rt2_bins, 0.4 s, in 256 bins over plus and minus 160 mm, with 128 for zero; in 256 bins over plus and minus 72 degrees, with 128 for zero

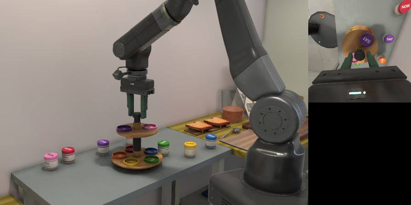R 496 200 979, 0 0 -100, 88 47 0, 43. Camera -567 652 1309, 87 -42 -24, -43 -90 1

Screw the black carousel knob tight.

0 128 128 129 129 128 208 155
